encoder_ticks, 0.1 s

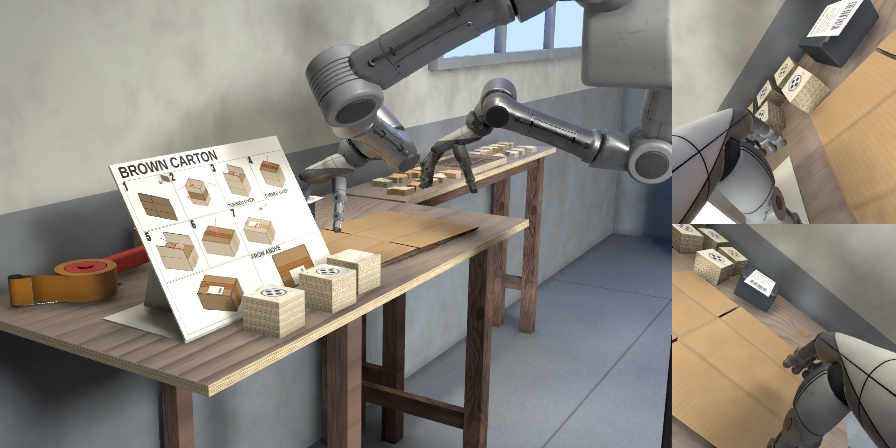R joints 8 19 -26 113 4 -78 29, 565 -201 114, 0 1 -100, 100 8 0, 104, tips 9 -10 133, 25 112 135, 7 113 135, -11 113 131. L joints 51 37 -86 96 16 -84 90, 640 178 87, -1 31 -95, -99 -16 -4, 95, tips 10 4 134, 25 -106 136, 6 -107 135, -11 -108 131. Torso joints 841. Base. Camera -459 1428 485, 62 -75 -24, -77 -64 0
2141,2259,1756,3336,2089,1161,2379,104,9,-10,133,25,112,135,7,113,135,-11,113,131,2633,2466,1064,3136,2228,1093,3074,95,10,4,134,25,-106,136,6,-107,135,-11,-108,131,841,0,0,2048

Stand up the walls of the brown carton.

2151,2304,1760,3330,2185,1221,2304,104,9,-10,133,25,112,135,7,113,135,-11,113,131,2633,2466,1064,3136,2228,1093,3074,77,12,-6,134,25,-96,136,6,-97,135,-11,-97,131,841,0,0,2048
